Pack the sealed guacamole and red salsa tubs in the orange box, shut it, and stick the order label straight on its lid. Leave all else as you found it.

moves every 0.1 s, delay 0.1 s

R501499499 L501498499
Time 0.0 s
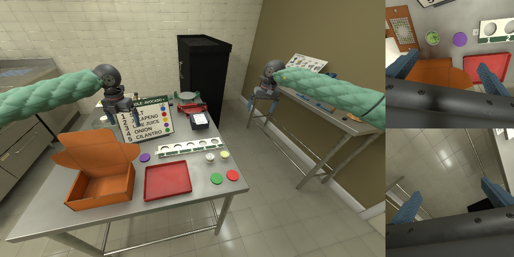C539 R596602411500600500401500513110e667560306 L425597377500600500599500487110e323560303

R497491493
R492480484
R487470476
R485465471
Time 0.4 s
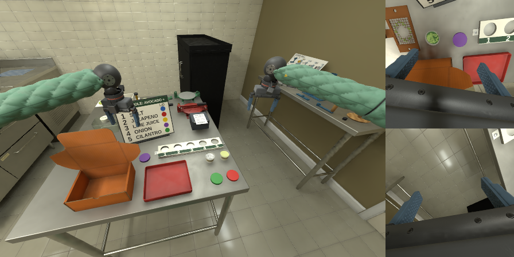C539 R593597407500600500401500513110e667558305 L425597377500600499599500487110e323560303

R483461469
R482460469
R483462470 L501499499
R483461470
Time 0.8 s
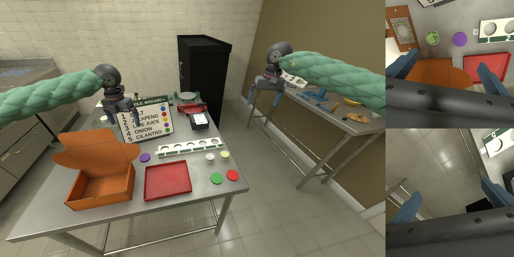C539 R586581395500600500401500513110e669553303 L425597377500600500599500487110e323560304

R483462470e499472499
R483460469e499467498
R485464472e498473499
R488473477e497482501
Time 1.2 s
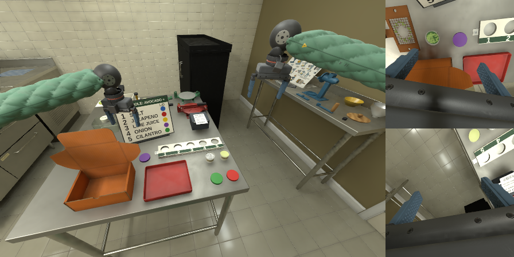C539 R578565383500600500401500513110e670542301 L425597377500600500599500487110e323560303

R494483486e497486501
R498492494
R501498498
hold
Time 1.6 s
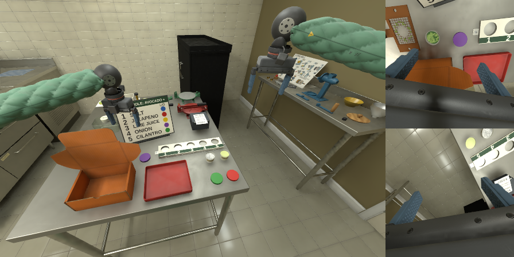C539 R575560378500600500401500513110e670535300 L425598377500600500599500487110e324560304

hold
hold
hold
R501497497
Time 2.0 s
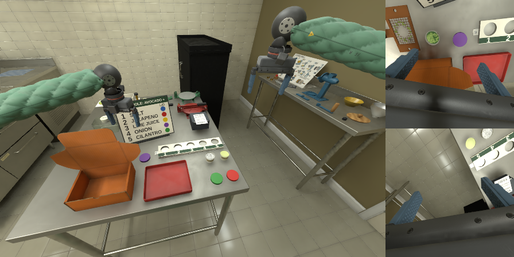C539 R575560378500600500401500513110e670535300 L425597377500600500599500487110e323560304

hold
R502498498
hold
hold
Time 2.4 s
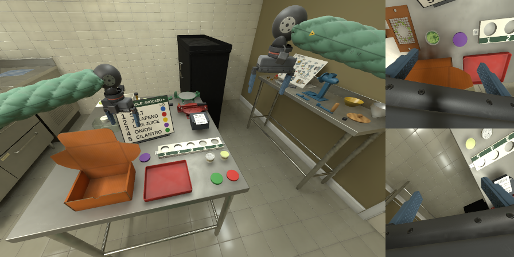C539 R575559378500600500401500513110e670535300 L425598377500600500599500487110e324560304

hold
B499501500
B498504498
B496509497
B493513496
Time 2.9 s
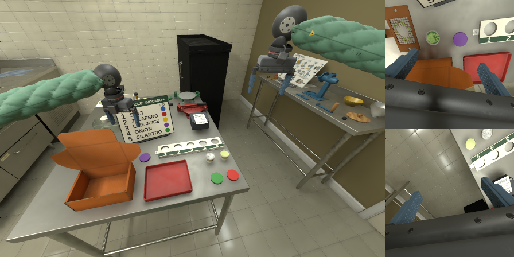C539 R575559378500600500401500513110e670535300 L425597377500600500599500487110e323560303

B490517494
B488521492
B487525492
B485530490
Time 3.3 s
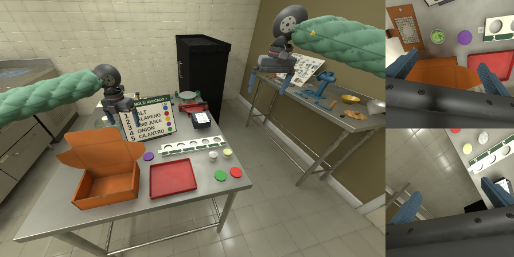C539 R575559377500600500401500513110e671535301 L425597377500600500599500487110e324560303

B483533489
B481537487
B479540486
B477544485
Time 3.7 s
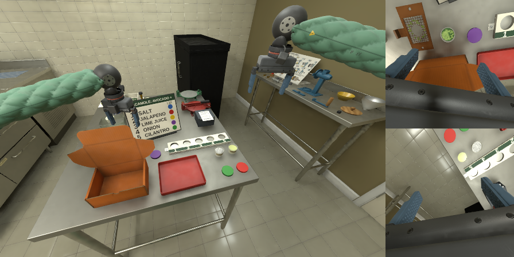C539 R575559378500600500401500513110e671535301 L425597377500600499599500487110e325560303

B476546485
B474549483
B473552482
B472554482
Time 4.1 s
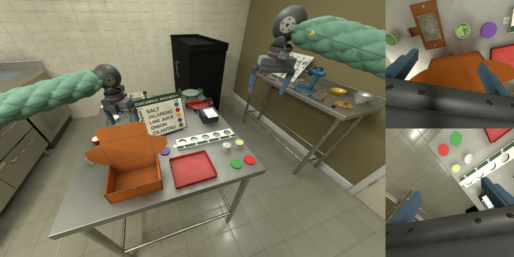C539 R575559378500600500401500513110e672535302 L425597377500600500599500487110e325560303

B471557481
B471557481
B468561479
B468562479
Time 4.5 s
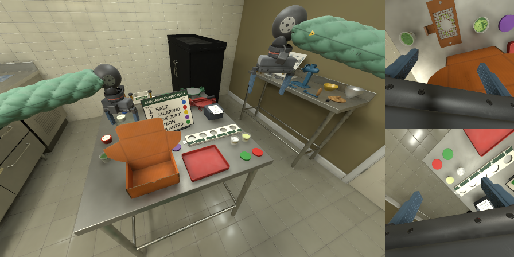C539 R575559378500600500401500513110e672535302 L425597377500600500599500487110e326560304

B468563479
B468563479
B467564478
B467565478
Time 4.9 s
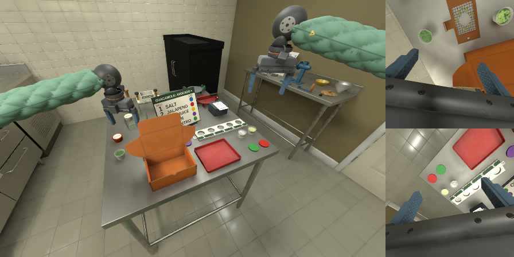C539 R575559378500600500401500513110e673535303 L425597377500600500599500487110e326560304

B467564478
B466565478
B468562479
B468563479
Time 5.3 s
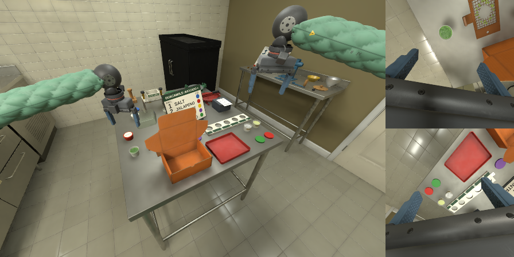C539 R575559378500600500401500513110e673535303 L425598377500600500599500487110e327560304

B468562478
B469561479
B471558481
B472555482
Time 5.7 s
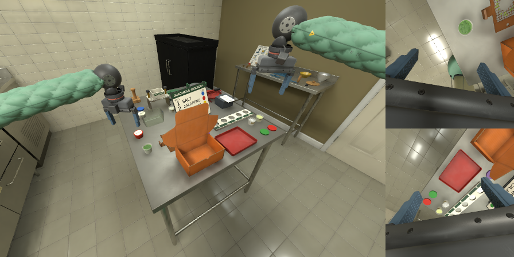C539 R575559378500600500401500513110e673535303 L425597377500600500599500487110e326560304

B471554481
B473551482
B475549483
B477545485
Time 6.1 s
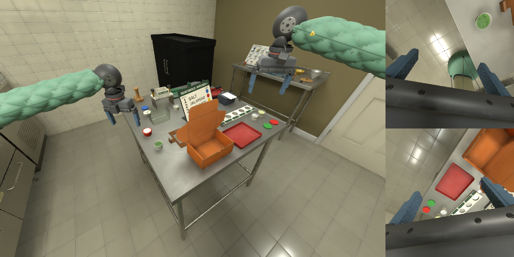C539 R576559378500600500401500513110e672535302 L425597377500600500599500487110e326560304

B478542486
B479540487
B482535488
B483532489
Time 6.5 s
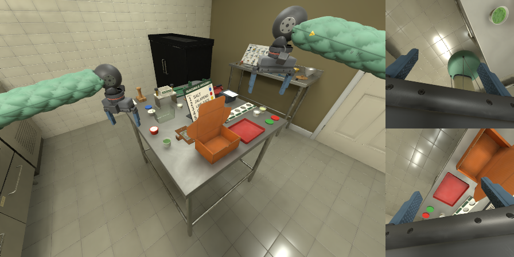C539 R576559378500600500401500513110e672535301 L426598377500600500599500487110e326560304

B485529490
B488524492
B490520493
B491516494
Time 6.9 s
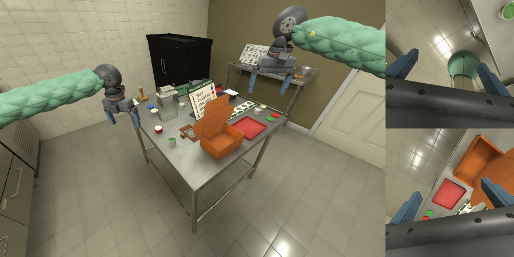C539 R576559378500600500401500513110e672535301 L426597377500600500599500487110e325560304

B494511496
B496507498
hold
B500503498
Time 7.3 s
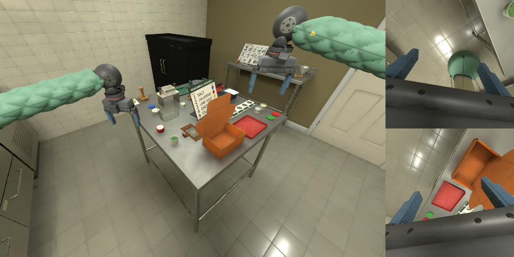C539 R576559378500600500401500513110e671535300 L426598377500600500599500487110e325560304

B502505496
B503510493
B504515491
B505520488
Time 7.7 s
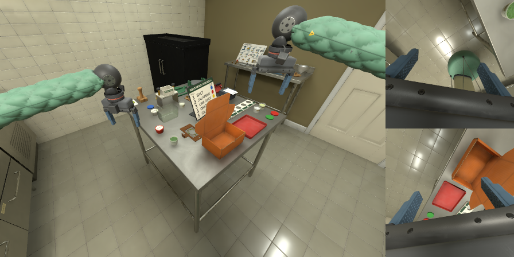C539 R575559378500600500401500513110e669535301 L425597377500600500599500487110e323560303

B506524486
B507527483
B508532480
B509536478
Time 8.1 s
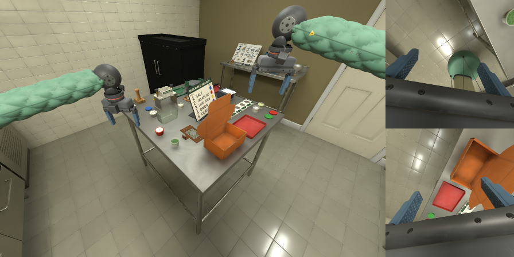C539 R575559378500600500401500513110e671535301 L425597377500600500599500487110e324560302

B510539477
B512542474
B513546472
B513549471
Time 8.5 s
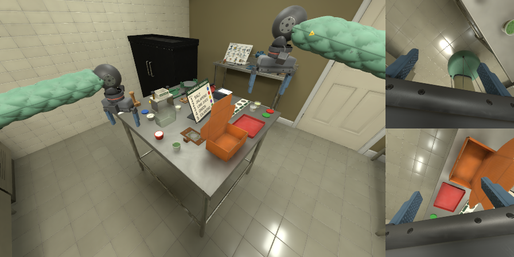C539 R575559378500600500401500513110e671535301 L425597377500600500599500487110e325560301

B513551469
B515554466
B516556465
B516559464
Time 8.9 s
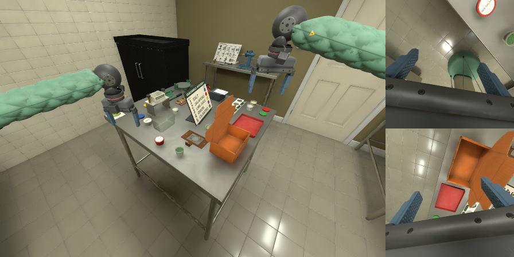C539 R575559378500600500401500513110e672535301 L425597377500600500599500487110e325560301

B516560463
B517561463
B517561463
B518563462
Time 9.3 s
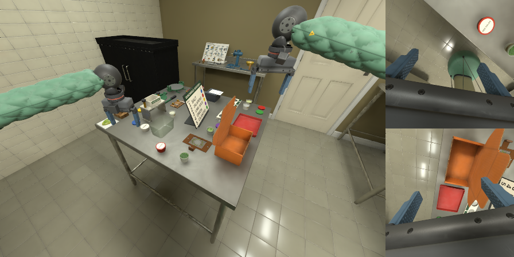C539 R575559378500600500401500513110e672535301 L425598377500600500599500487110e326560300

B517562462
B517561462
B517562462
B517561463
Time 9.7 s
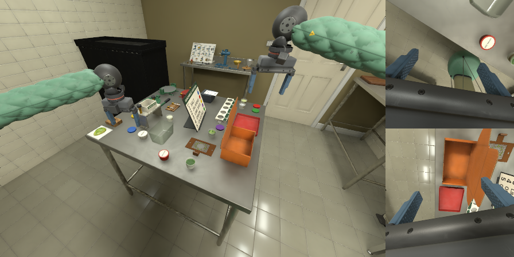C539 R576559378500600500401500513110e672535301 L425598377500600500599500487110e326560300

B517561463
B517559463
B515556466
B515554467
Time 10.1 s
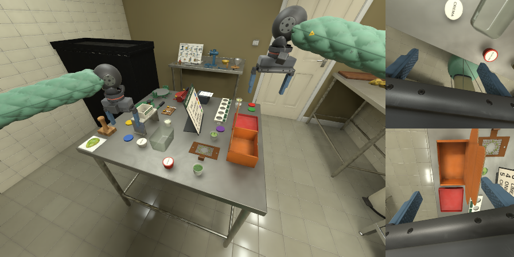C539 R576559378500600500401500513110e672535301 L425598377500600499599500487110e326560301

B515553467
B513549470
B512547472
B512544473
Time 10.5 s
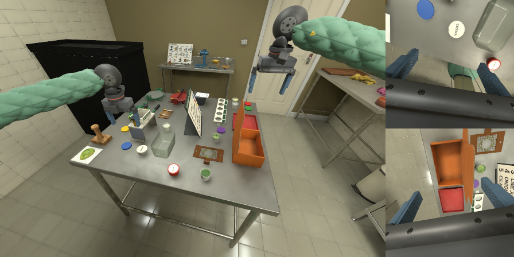C539 R576559378500600500401500513110e672535300 L426598377500600499599500487110e325560301

B511541474
B510537477
B509532480
B508529483
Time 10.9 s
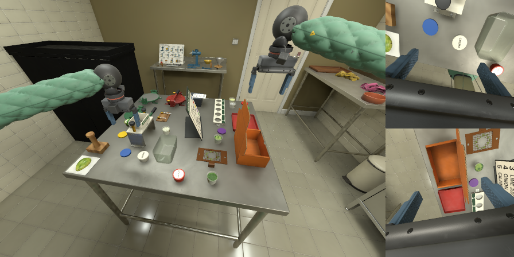C539 R576559378500600500401500513110e672535300 L426598377500600499599500487110e325560302

B506525485
B505520487
B504516490
B503512493
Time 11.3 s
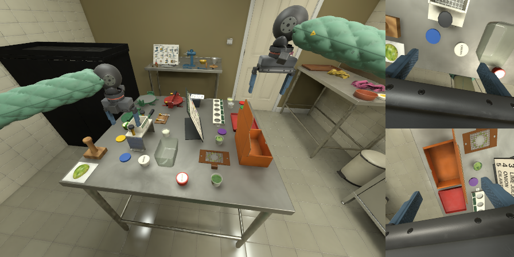C539 R576559377500600500401500513110e671535299 L426598377500600500599500487110e325560303

B502508495
hold
hold
hold
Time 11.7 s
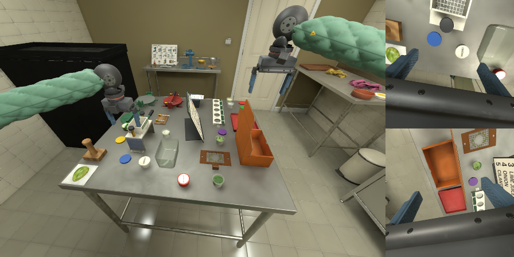C539 R576559378500600500401500513110e671535299 L426598377500600499599500487110e324560304

R488507491500505500470 L492500513500502500470
R472515484500511500500 L482501529500504500500
R461522480500514500500 L474503540500505500500
R458523479500516500500 L472503544501505500500
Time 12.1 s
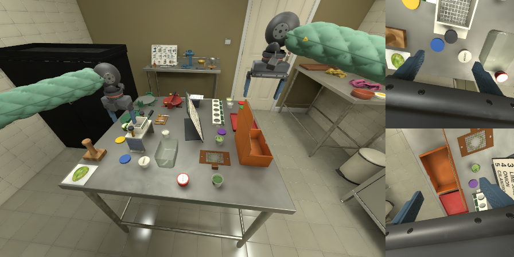C539 R568564374500600500403500524094e668536302 L420598385500600499599500483080e324560305

R458525477500517500500e484504520 L472503546501506500500
R459524475500517501500e483503520 L473501545501506500500
R460524475500516501500 L474501544501506501500
R460524475500516500500 L474501544501506501500
